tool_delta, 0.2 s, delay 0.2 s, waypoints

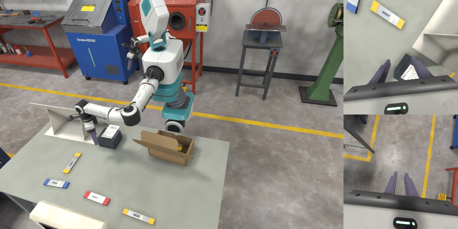R -436 917 1673, -36 93 9, 27 1 96, 26. L -541 954 879, -5 100 1, -42 -3 91, 75. Base. Camera 1869, -5 67 74, 100 7 0

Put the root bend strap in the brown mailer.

R500500500500500499500 L630472516512511423500 B500500500
